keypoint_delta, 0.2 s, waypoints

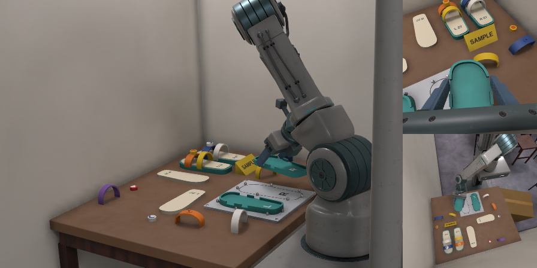R 169 581 1768, -39 73 57, 82 -1 57, 71. Base. Camera 665, -1 27 96, 100 5 0

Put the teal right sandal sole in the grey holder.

R492503492495499477462500487 B500500500
